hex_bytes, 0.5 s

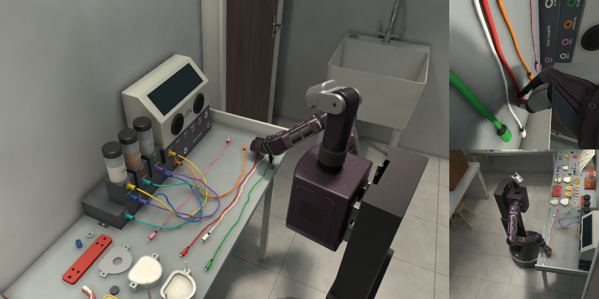R 158 1001 1253, 27 76 59, -91 0 42, 0, tips 13 31 104, 13 51 106, 6 36 60, -8 34 54, -18 33 48. Base. Camera 1012, 0 62 79, 100 0 0

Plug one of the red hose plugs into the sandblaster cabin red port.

7FA7FF7CE800800800FFA80982F7DE8027DB7E28018037BC8027FE7D57F780E7D4800800800
